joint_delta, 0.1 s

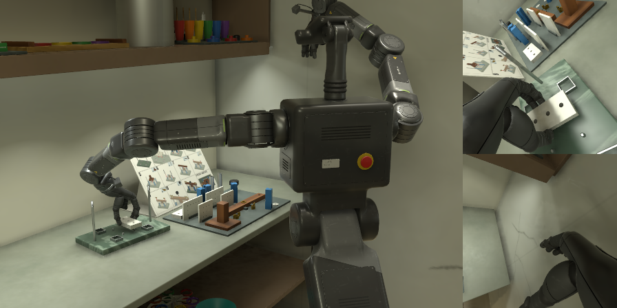R joints 128 15 -84 50 -94 95 -145, 566 -114 1407, 0 0 -100, 100 0 0, 96, tips 15 -12 123, 21 106 124, 4 106 125, -13 107 122, -28 104 102. L joints 78 85 -112 59 151 -63 -105, 325 613 873, 0 0 -100, -61 79 0, 41, tips 15 -19 124, 24 -74 125, 6 -75 125, -11 -42 56, -22 -42 51. Torso joints 351. Base. Camera -1399 559 1515, 96 -18 -24, -18 -98 -1

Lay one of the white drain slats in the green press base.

L498503499507500505500485t501482496i499510498m500510497r500500500l501501501 B500500500
